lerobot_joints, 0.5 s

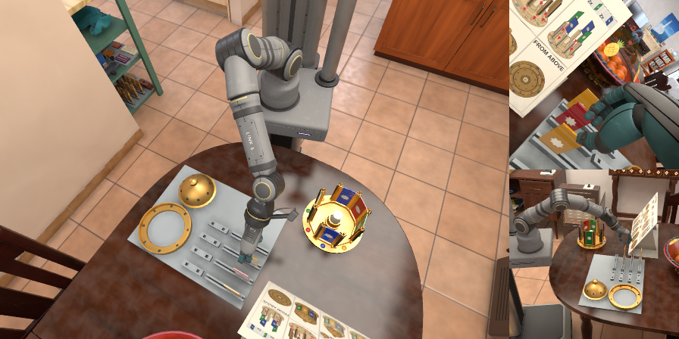R joints 27 48 44 95 -92 37 87, 611 27 157, 6 -2 -100, 96 -28 6, 18, tips 13 24 105, 18 54 106, 4 55 106. Torso joints 581. Base. Camera 776 93 918, -48 -13 -87, -22 97 -2
{"j1.pos": 27.0, "j2.pos": 47.5, "j3.pos": 43.7, "j4.pos": 95.0, "j5.pos": -92.4, "j6.pos": 36.7, "j7.pos": 87.0, "grip.pos": 23, "thumb_x.pos": 12.6, "thumb_y.pos": 24.0, "thumb_z.pos": 104.6, "index_x.pos": 18.3, "index_y.pos": 54.5, "index_z.pos": 105.8, "middle_x.pos": 3.9, "middle_y.pos": 55.0, "middle_z.pos": 105.7, "t1.pos": 580.9, "forward.pos": 0.0, "left.pos": 0.0, "turn_left.pos": 0.0}

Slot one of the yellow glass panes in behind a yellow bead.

{"j1.pos": 27.1, "j2.pos": 49.8, "j3.pos": 43.3, "j4.pos": 94.3, "j5.pos": -95.8, "j6.pos": 36.2, "j7.pos": 88.9, "grip.pos": 23, "thumb_x.pos": 12.5, "thumb_y.pos": 23.8, "thumb_z.pos": 104.6, "index_x.pos": 18.3, "index_y.pos": 54.4, "index_z.pos": 105.7, "middle_x.pos": 3.9, "middle_y.pos": 55.0, "middle_z.pos": 105.7, "t1.pos": 580.8, "forward.pos": 0.0, "left.pos": 0.0, "turn_left.pos": 0.0}
